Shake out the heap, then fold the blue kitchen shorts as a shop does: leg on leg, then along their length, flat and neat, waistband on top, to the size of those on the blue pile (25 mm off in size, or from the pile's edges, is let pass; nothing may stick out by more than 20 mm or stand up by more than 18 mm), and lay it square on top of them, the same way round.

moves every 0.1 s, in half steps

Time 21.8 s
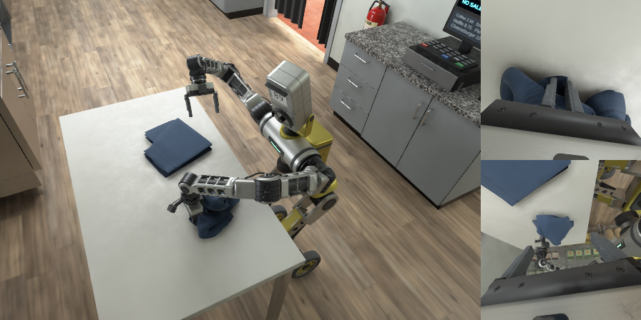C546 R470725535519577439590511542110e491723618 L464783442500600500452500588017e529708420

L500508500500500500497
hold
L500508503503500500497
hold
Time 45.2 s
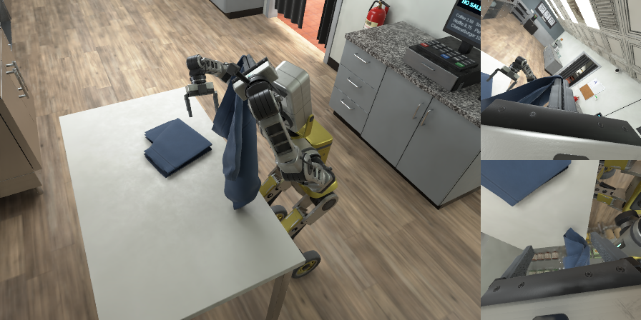C546 R470725535519577439590511542110e491723618 L511619466484500599580441513002e550684423

hold
hold
hold
hold
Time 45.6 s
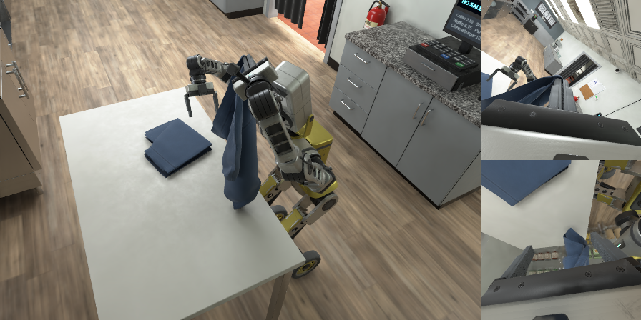C546 R470725535519577439590511542110e491723618 L511619466484500599580441513002e550684423

hold
hold
hold
hold
hold
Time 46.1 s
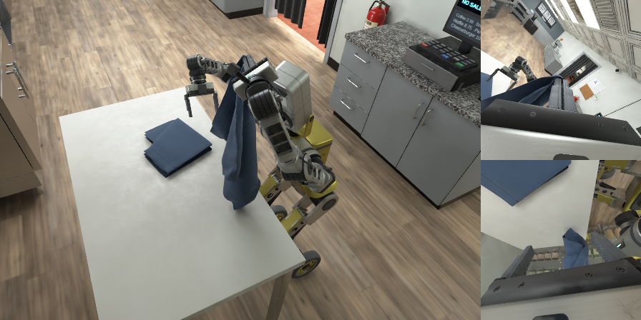C546 R470725535519577439590511542110e491723618 L511619466484500599580441513002e550684423

R501496493499498499465
R503492486497496497500
R503486477494492494500
R503482469493488490500
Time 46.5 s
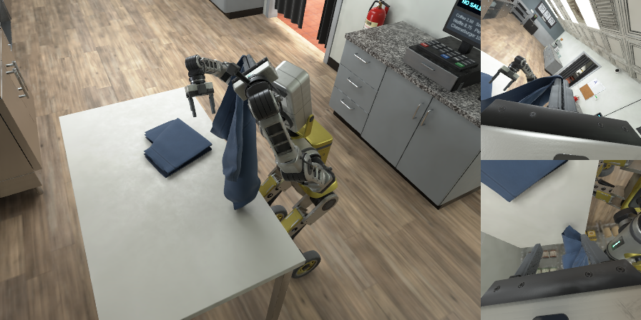C546 R470723532523575438589510544075e490721617 L511619466484500599580441513002e550684423

R506476458492484489500
R508472451490480487500
R508470448489478486500
R508468445487478484500
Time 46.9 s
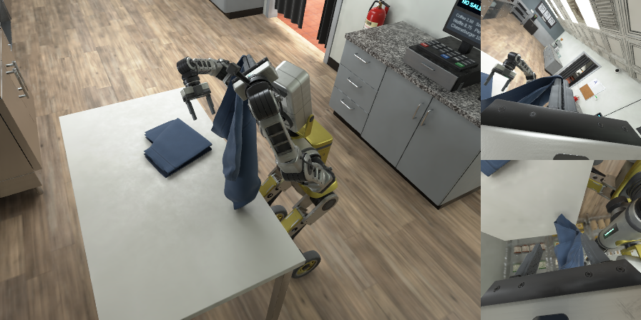C546 R472718523537569437584505555075e485714609 L511619466484500599580441513002e550684423

R508466445489478486500
R508466445489478486500
R508468445487478484500
R506468446487480484500
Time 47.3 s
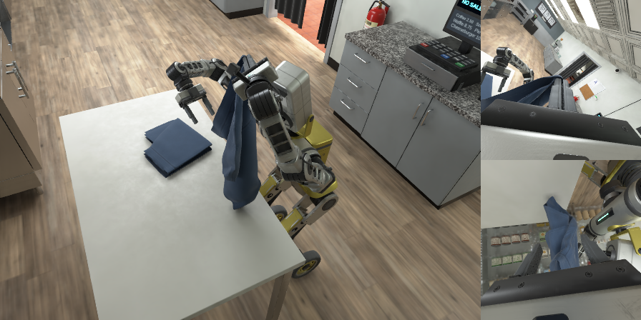C546 R473710509557557440572501570075e478707597 L511619466484500599580441513002e550684423

R506466446489480486500
R508466448490478484500
R506468449490478484500e477486433
R506470452489480486500e481488435
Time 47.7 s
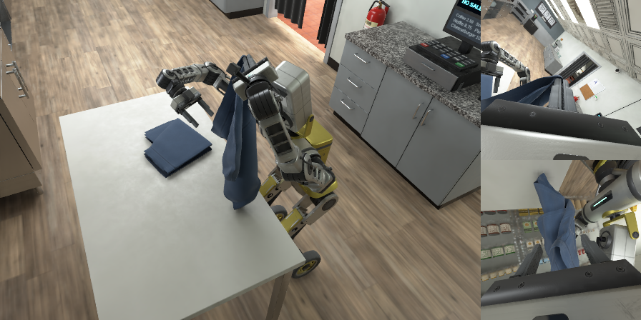C546 R475702497572544447559499580075e472704583 L511619466484500599580441513002e550684422

R505474459490484487500
R503478466493486490500
R502484476493490493500
R503490483496494496500
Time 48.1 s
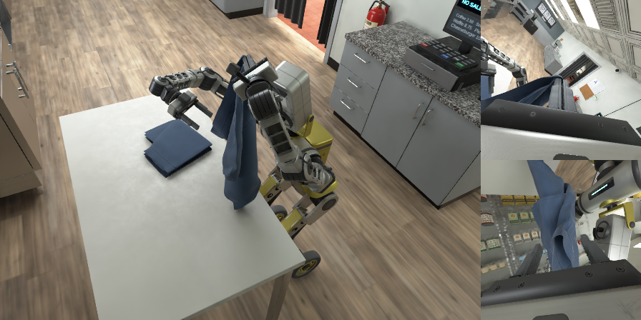C546 R475697490581535453550500587075e469703571 L511619466484500599580441513002e550684423

hold
hold
hold
hold
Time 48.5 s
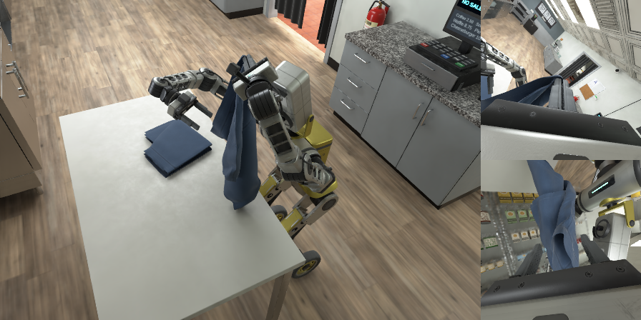C546 R476697489582535454549500587075e469703570 L511619466484500599580441513002e550684423

hold
hold
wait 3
R507500496
R514504492
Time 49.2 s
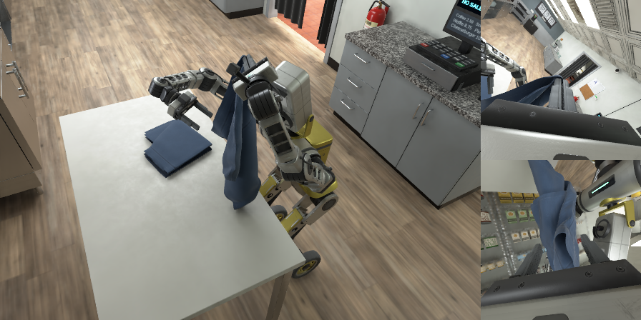C546 R476697488582535454549500587075e469703570 L511619466484500599580441513002e550684423

R523506486
R527508482
R531510481
R531510481
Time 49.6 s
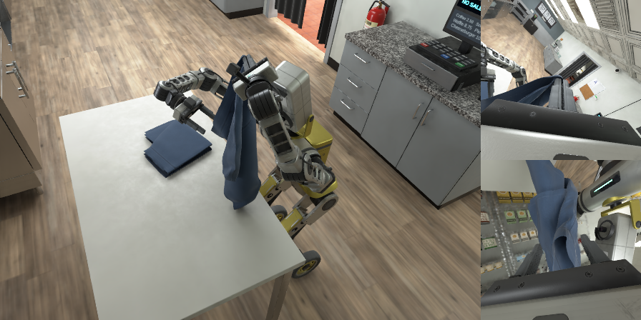C546 R482699485582535454549500587075e469703571 L511619466484500599580441513002e550684423

R530510482
R530510482e503494500
R524508485e504492499
R517504489
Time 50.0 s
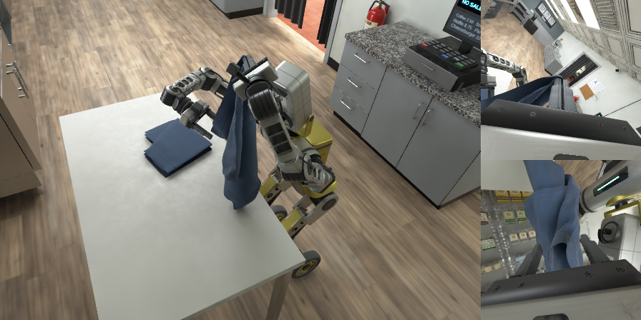C546 R488701481582535454549500587075e469702570 L511619466484500599580441513002e550684423

hold
hold
R500500500
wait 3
R500500500499500499460
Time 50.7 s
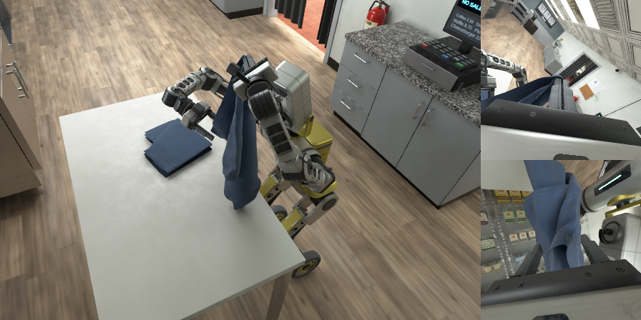C546 R489701480582535454549500587075e469702570 L511619466484500599580441513002e550683423

R500500500499500499460
R500500500500500500460
R501500501500500500461
hold
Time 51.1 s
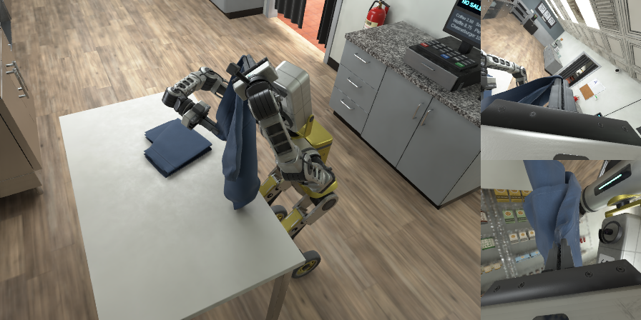C546 R489701480582534454549500587003e469702570 L511619466484500599580441513002e550684423

R500500500
hold
hold
hold
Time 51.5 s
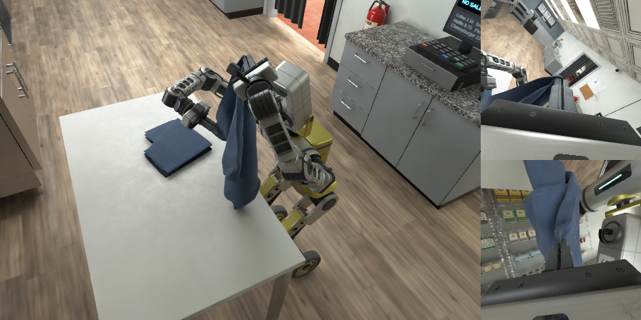C546 R489701480582534453549501587003e469703570 L511619466484500599580441513002e550684423

hold
hold
hold
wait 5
R499496501501502501500 L500500497501498499500e509502489
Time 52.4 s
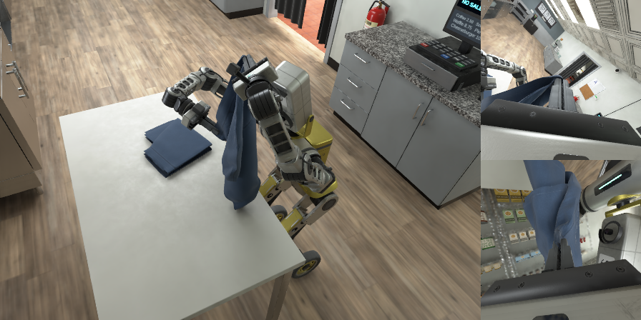C546 R489701480582534453549501587003e469703570 L511619466484500599580441513002e550684423

R494494503503504506500 L499500496504494496500
R493490504501506510500 L499498490504488493500
R489486506503508511500 L497498486506484489500
R486482508504512516500 L497498483507480487500
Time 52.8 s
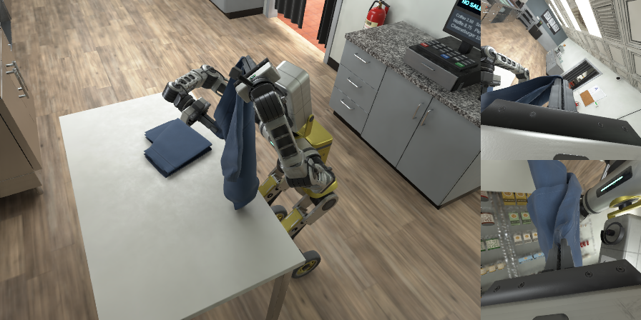C546 R487699481577540451553502585003e471700572 L510619464476498597575436517002e553685417

R483480508504514518500 L496500479509474486500
R482476510504514518500 L495500477510472485500
R482474510505514520500 L493500476510472482500
R482474510504516521500 L493500476510472482500
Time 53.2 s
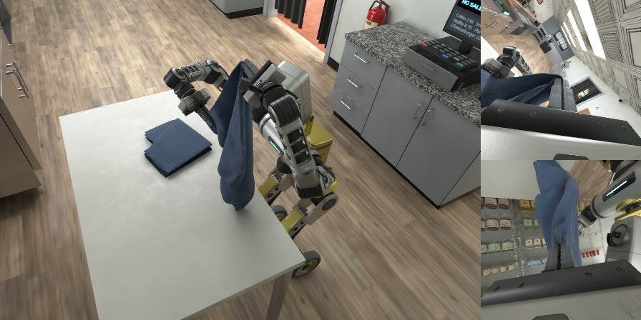C546 R483694483565552445561507579003e475695574 L509619459456496590562426527002e560688410

R483476511504516521500 L496500476510470482500
R481474513504516521500 L496502476509470483500
R480474511504516521500 L495504474509470483500
R480474511505516520500 L493504473510470482500
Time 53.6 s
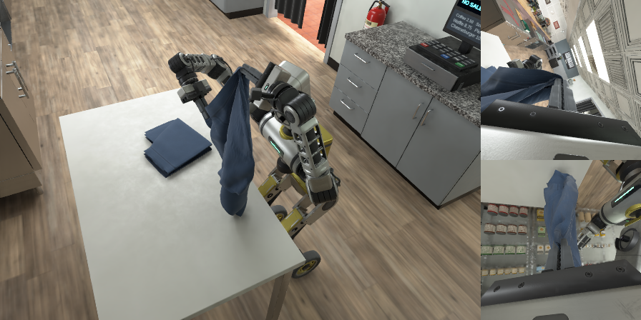C546 R480689485551562440567515572003e479690575 L508620455439497579547418533002e569688406

R480472511505516520500e528472500 L495506474510470482500
R481472513504516521500e528472500 L496510476509472483500
R481472513504514521500e525476500 L495510474509472483500
R479472512504514521500 L492512474510470482500
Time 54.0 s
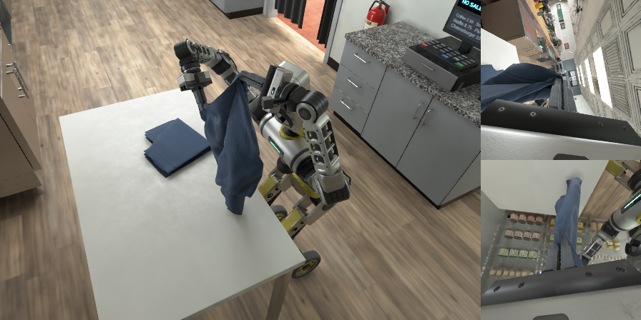C546 R475682488531572437573524564003e485684575 L506622448421502562525410535002e576687406

R481472513504516521500 L493514476509470480500
R481472513504516521500 L496514476507470482500
R481472513505516520500 L495514477509470483500
R482472510505516520500 L493516476509472483500e527486513
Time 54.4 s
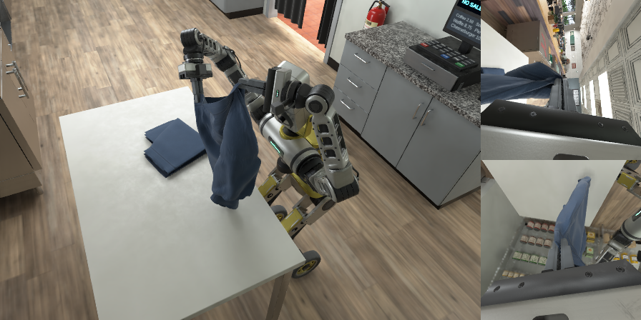C546 R471676491512577438575534556003e490679574 L505625443410510543504405532002e582685407

R482472510504516521500 L493518476510472482500e522486514
R483472511504516521500 L495518477510470482500e511488511
R483472511504514521500 L493520479509470483500e500490511
R483472511504514521500 L492522480509470483500e494490511
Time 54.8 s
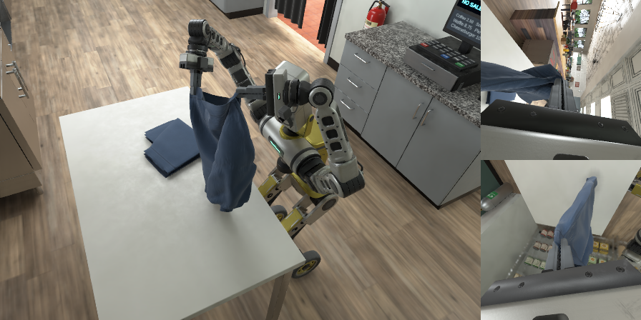C546 R467670494492580440575544549003e496675573 L503629438405521523485404524002e585682410

R484472510504516521500 L492522480510472482500e490490513
R484472510504516521500 L492522480509472480500e487488513
R483472508504516521500e513490487 L493524479507470482500e486488514
R484472507503516520500 L492524483509470483500e488488517
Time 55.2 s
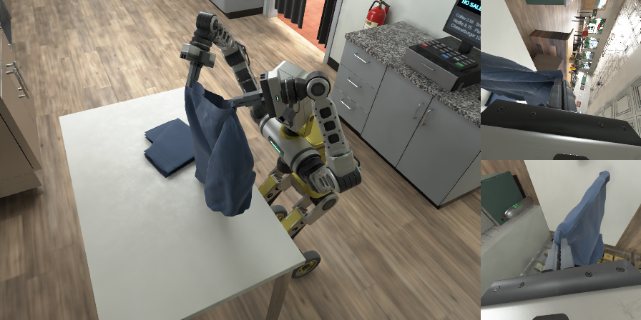C546 R463663496473579445573554542003e500672571 L502634433406533504468406512002e582680413

R484476507503514520500 L492524483510470482500e486486520
R484474507504514521500 L492522483510472482500e479486521
R484474507504516521500 L492522483509472483500
R486474505504516521500e510494487 L492524483509470483500
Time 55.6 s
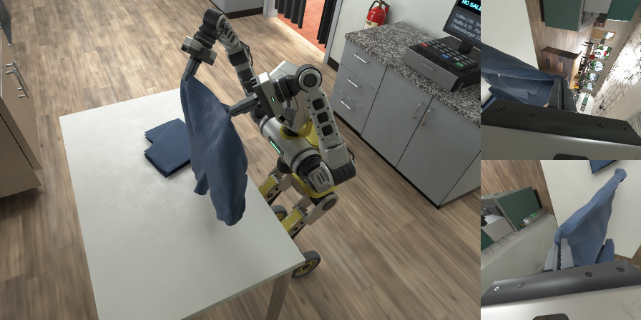C546 R460658497455575452568564535003e504670568 L499640429412546486454411497002e578677417

R487476507504516521500e506494489 L492522486509470483500
R486478505505514520500e509494489 L490524487509472483500
R489478503505514520500e506496489 L492524486509474483500
R491482503503512517500e506496492 L494518489507476485500
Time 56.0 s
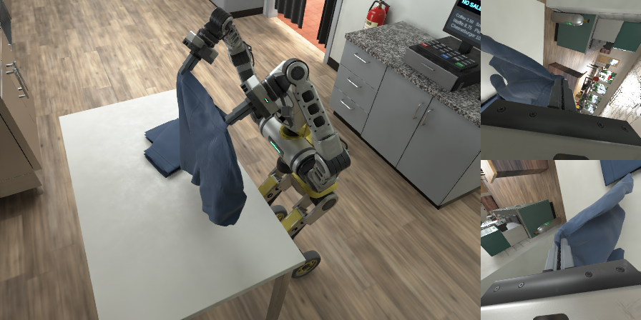C546 R457654498441570459562571532003e506669566 L498644427422556473446417482002e575674423

R493486504503510514500 L493514493506480489500
R494488503501508510500 L496510496503486492500
R497492500501504507500 L499508496503492494500
R499496501
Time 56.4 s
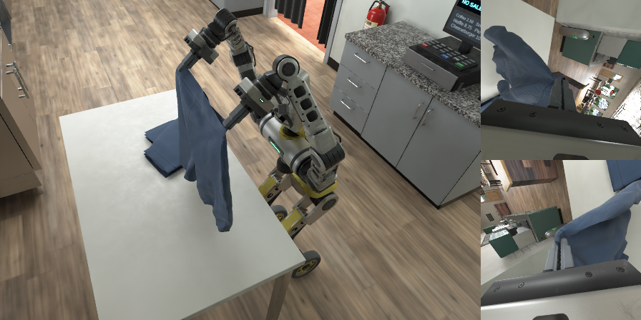C546 R456651498432564465558577529003e507668564 L497648425431564466443423471002e571672427

hold
hold
hold
hold
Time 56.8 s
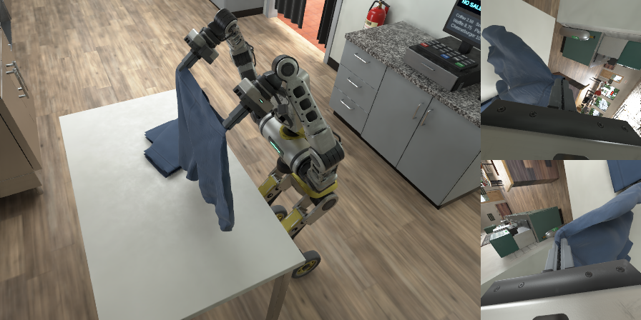C546 R455651499432564465557577529003e507668565 L496648425431564466443423471002e571672427

hold
L501500499500498500500
hold
hold
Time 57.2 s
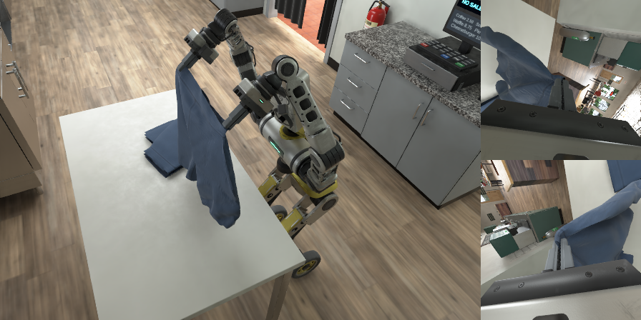C546 R455651499432564465557577529003e507668565 L496648425432564465443423471002e571672427

hold
hold
hold
hold
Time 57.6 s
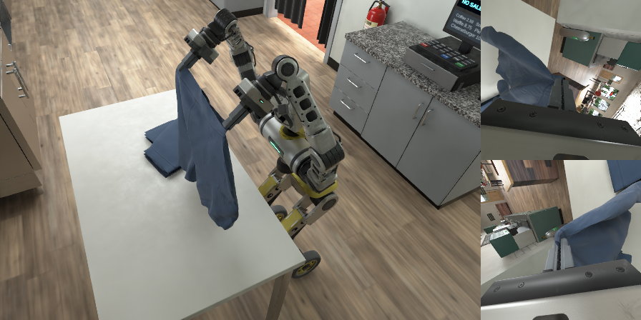C546 R455651499432564465557577529003e507668565 L496648425432564465443423471002e571672427

hold
hold
hold
hold
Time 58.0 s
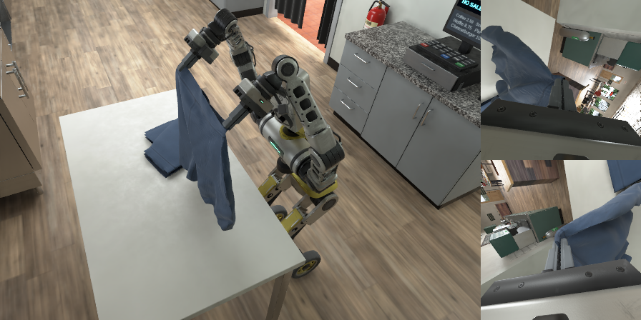C546 R455651499432564465557577529003e507668565 L497648425432564465443423471002e571672427

hold
hold
hold
hold
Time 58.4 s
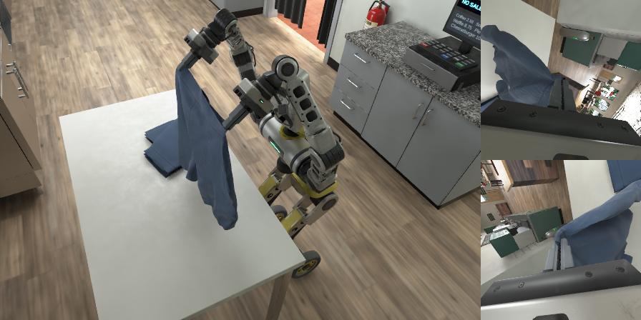C546 R455651499432564465557577529003e507668565 L496648425432564465443423471002e571672427

hold
hold
hold
hold
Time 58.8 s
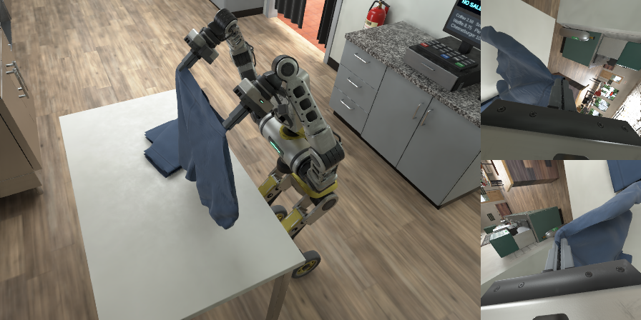C546 R455651499432564465557577529003e507668565 L496648425432564465443423471002e571672427

hold
hold
hold
hold
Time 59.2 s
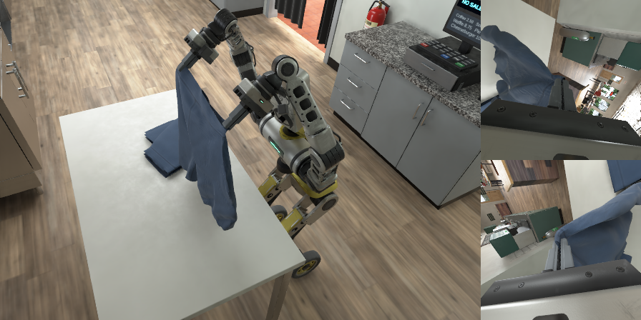C546 R455651499432564465557577529003e507668565 L496648425432564465443423471002e571672427

hold
R492488497 L492488497
R483478491 L483478491
R479474490 L479476490
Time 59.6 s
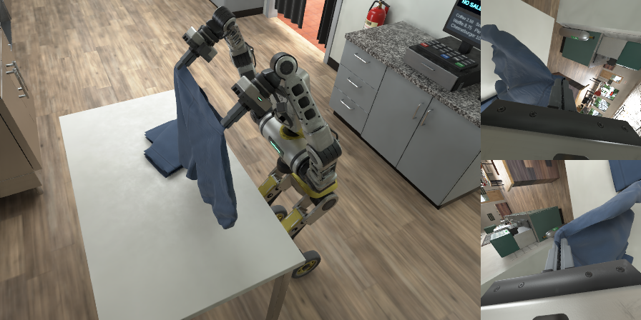C546 R454648498432564465557577529003e507668561 L495645424432564465443424471002e569671431

R480474488 L482474490
R482474490499502501500 L482474490
R480474491 L483476491
R486482494 L489484494
